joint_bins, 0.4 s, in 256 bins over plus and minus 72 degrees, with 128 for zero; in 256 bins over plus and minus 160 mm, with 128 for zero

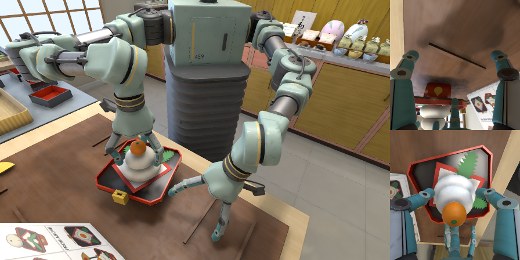R joints 83 54 -77 113 -133 123 87, 451 -282 139, 0 0 -100, -32 95 0, 89, tips 0 -52 147, 46 26 147, -45 26 147. L joints 83 -7 -93 43 -99 86 33, 575 -136 60, -12 -36 -93, 97 17 -19, 142, tips 0 82 147, 71 -41 147, -71 -41 146. Torso joints 332. Base. Camera 825 -236 515, -75 20 -63, 22 97 5

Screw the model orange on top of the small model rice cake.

128 128 128 128 128 128 128 161 128 128 128 128 128 128 128 128 128 128 128 128 128 128 128 128 255 128 128 128 128 128 128 128 128 128 128 128 128 128
